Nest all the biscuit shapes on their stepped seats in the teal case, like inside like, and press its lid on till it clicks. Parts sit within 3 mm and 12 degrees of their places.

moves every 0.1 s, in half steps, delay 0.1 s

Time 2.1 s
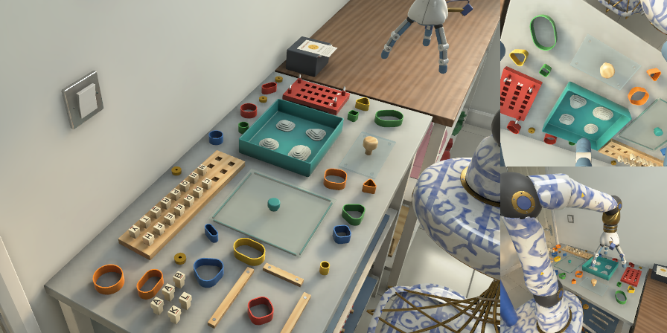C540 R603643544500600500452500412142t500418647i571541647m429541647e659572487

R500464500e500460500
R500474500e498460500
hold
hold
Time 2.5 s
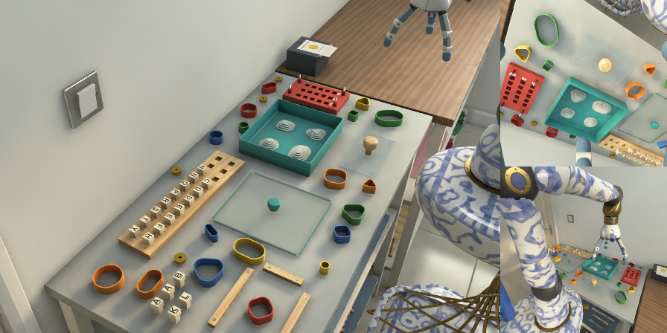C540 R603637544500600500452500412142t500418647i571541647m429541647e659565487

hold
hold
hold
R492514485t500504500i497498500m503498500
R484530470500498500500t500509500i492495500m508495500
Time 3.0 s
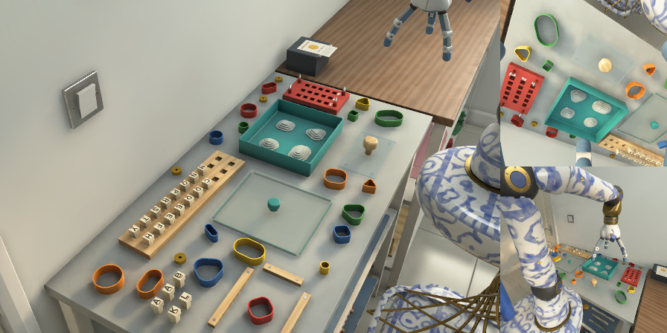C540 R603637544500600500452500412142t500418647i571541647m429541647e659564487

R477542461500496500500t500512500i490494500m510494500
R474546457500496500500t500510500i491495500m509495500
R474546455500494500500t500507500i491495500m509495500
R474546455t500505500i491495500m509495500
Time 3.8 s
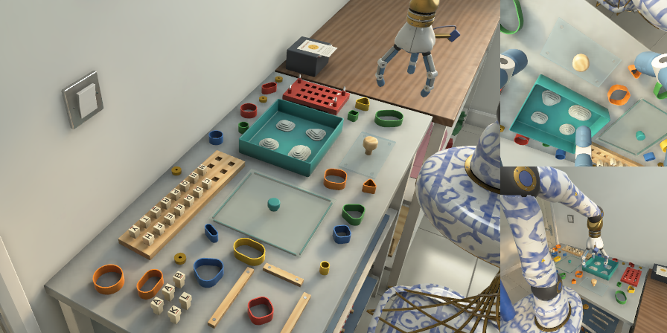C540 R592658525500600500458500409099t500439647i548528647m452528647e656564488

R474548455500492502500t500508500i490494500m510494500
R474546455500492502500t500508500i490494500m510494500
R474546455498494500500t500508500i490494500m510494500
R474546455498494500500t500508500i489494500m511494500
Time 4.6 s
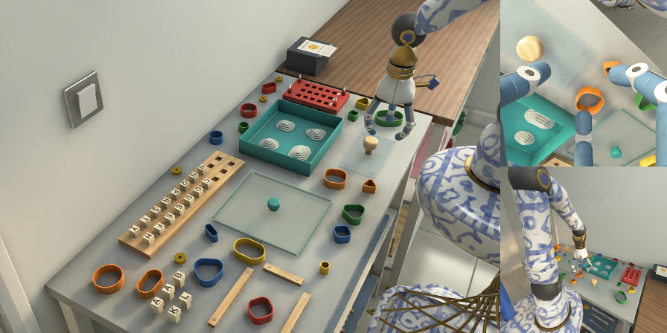C540 R582677507500600501468501405056t500460647i530517647m470517647e641563488

R474550459500494502500t500501500i499499500m501499500
R479552460500496502500t500503500i498499500m502499500
R481556462500496502500t500512497i490494496m510494496
R482556468498496500500t500501501i503502501m498502501
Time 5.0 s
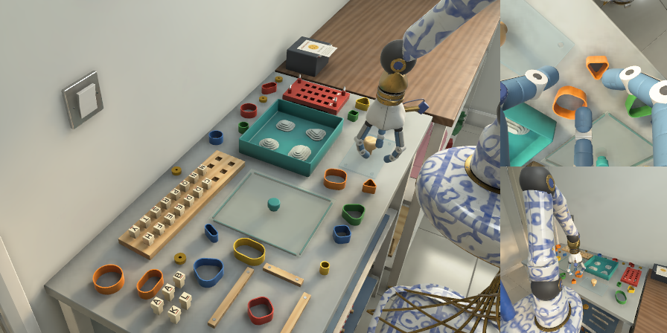C540 R576688497500600501472501404044t500466646i525514646m475514646e628565486

R487548479498496500500t500498501
R495538491
R499520496m496502501
hold
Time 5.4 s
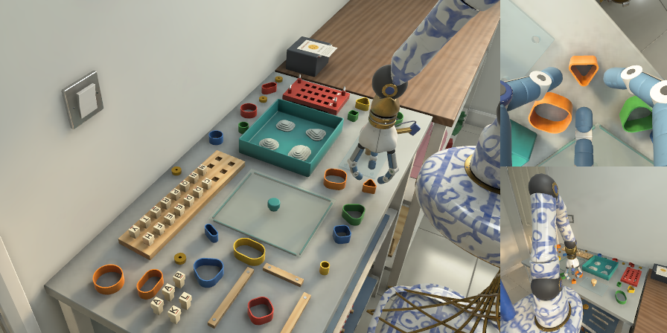C540 R573699493501600500474500403045t500469647i526515647m474515647e616568484

Rm499500500
hold
R500502500
R502510502
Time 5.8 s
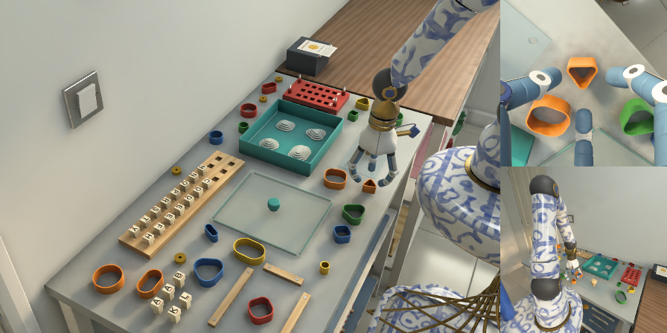C540 R573700492500600500474500403047t500469647i527516647m473516647e616569484

R503518504
R503528504
R502534502
R500528500
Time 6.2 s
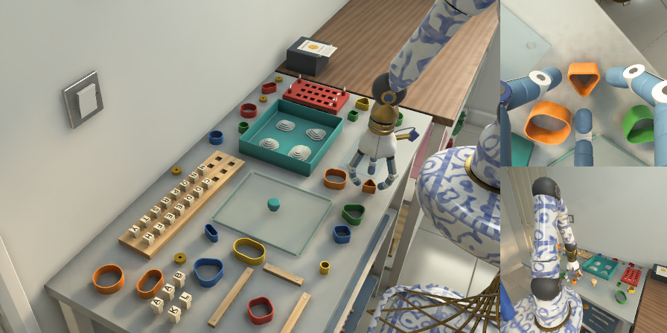C540 R574704493500600500474500403047t500469647i528516647m473516647e612570485

R500518500
R500508500
hold
hold
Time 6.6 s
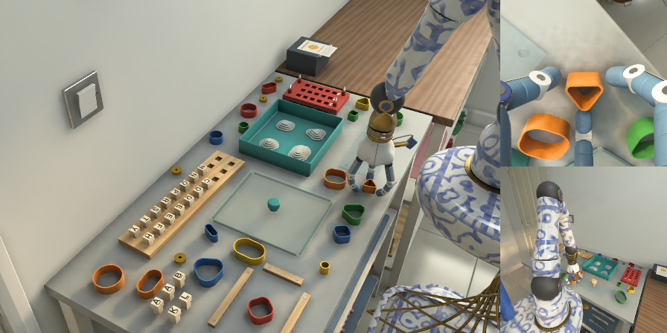C540 R574708493500600500474500403047t500469647i528516647m473516647e607572485

Rt500503500i497498500m503498500
Rt500505500i495497500m505497500
Rt500505500
Rt500505500i495497500m505497500
Rt500505500i495497500m505497500
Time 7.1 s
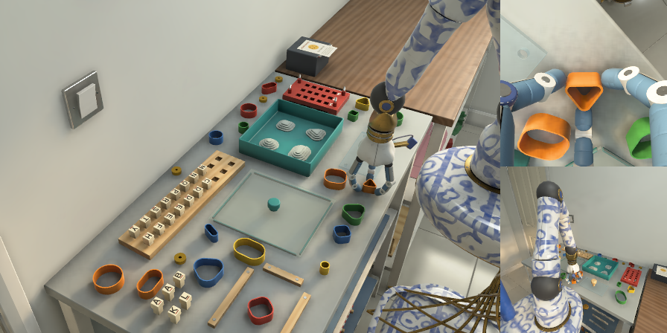C540 R574708493500600500474500403037t500474647i523513647m477513647e607572485

Rt500503500i498499500m505497500
Rt500501499m501499499
Rt500504498i494496497m505497497
R500496500m504498498
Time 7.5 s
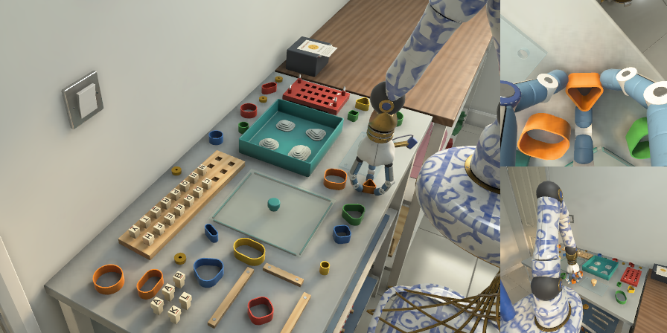C540 R574708493500600500474500403033t500475647i522513647m480512647e608572485

R500476502500502500500
R497452506500506500500
R486432530500516500500
R472426560500528500500i495496498
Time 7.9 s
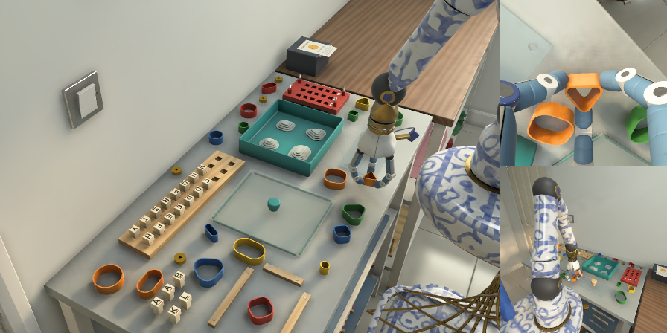C540 R573701494500600500471500404032t500475647i521513647m480511646e613570485

R459446588500538500500e506498511
R449472606502544500500
R444492612502546500500
R444500614500548500500
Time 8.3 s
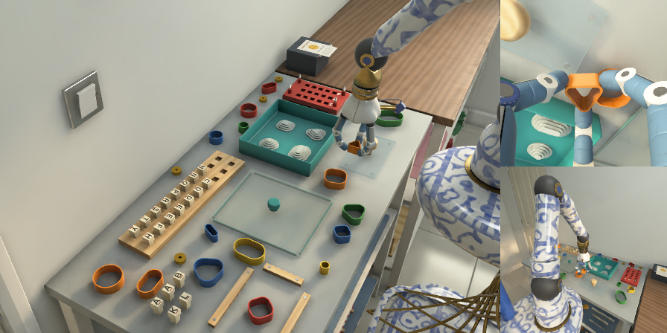C540 R564691513500600500444500417032t500475647i521512647m480511646e615569488

R446500614500546500500
R446502612502544500500
R451506603502536502500
R459508588502526502500
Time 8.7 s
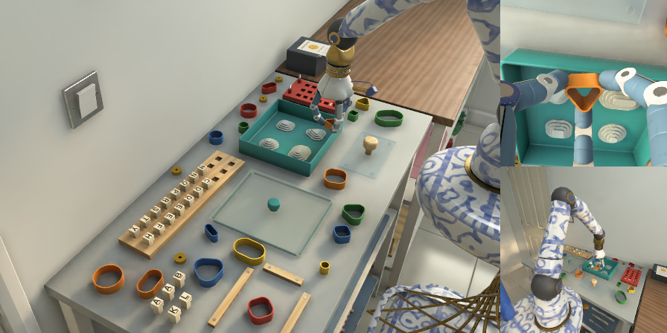C540 R552692538501600499420500440032t500475647i521512647m480511646e601577496

R472512560502516502500
R484516530502510502500
R493510511
hold
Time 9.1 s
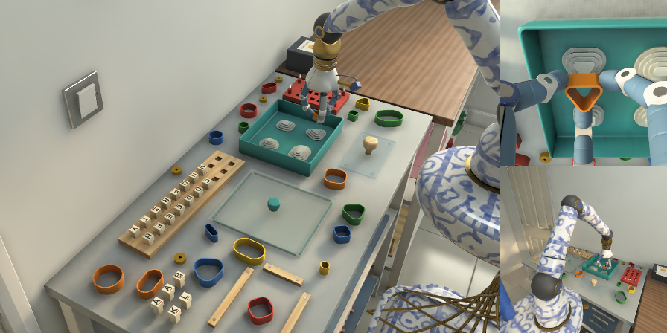C540 R546694549500600500413500450032t500475647i521512647m480511646e593584503

R500500500
hold
R500502500
R500506500
R498514498498502498500
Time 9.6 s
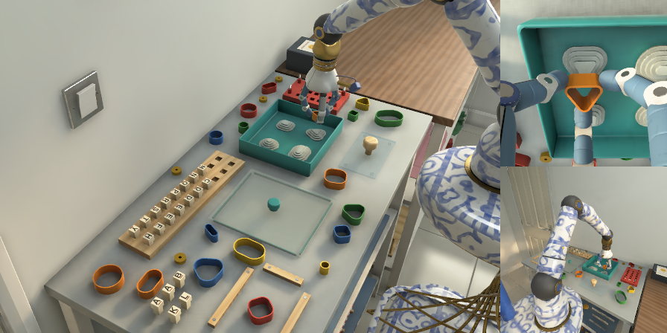C540 R546695549500600500414500450032t500475647i521512647m480511646e593584503

R498526498
R498536500500502500500
R500534500e482516502
R502524500e486512500
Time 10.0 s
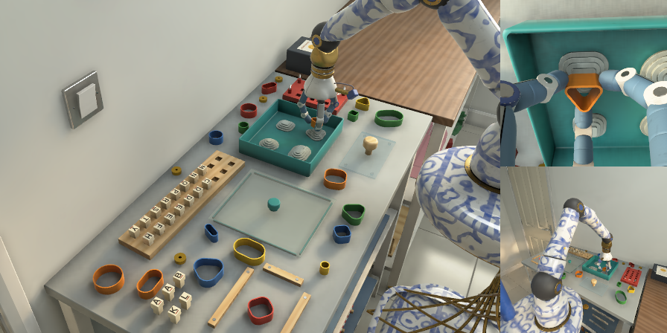C540 R546701549501600499413500451032t500475647i521512647m480511646e590587504

R502514500
R500508502
R500506500
R500506500
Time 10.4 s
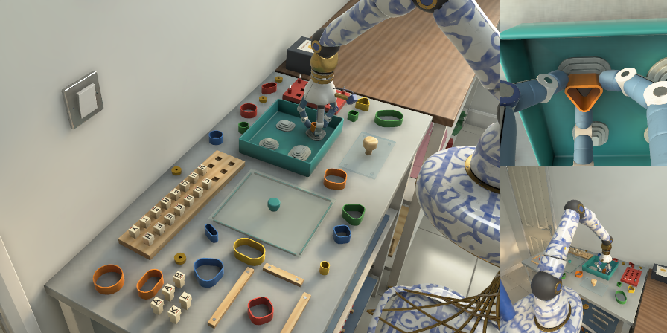C540 R546704549501600499413500451032t500475647i521512647m480511646e588589505

hold
R500500500
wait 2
Rt500502499i498498499m502499499
Rt500499500i499500500m501500500
Ri501500500m499501500
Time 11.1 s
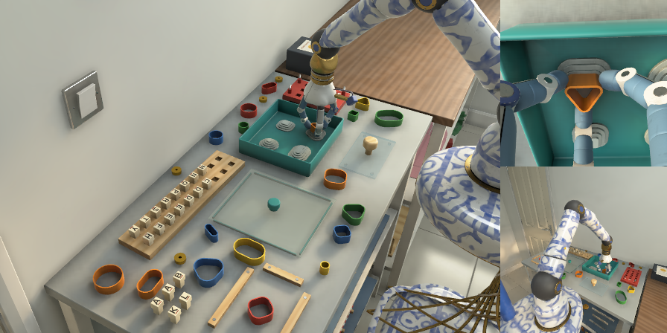C540 R546704549501600499413500451033t500475646i522513647m480512646e588589505

Rt500498500i501501500m498501500
Rt500498500i502501500m498501500
Rt500497500i503502500m497502500
Rm496502500
hold
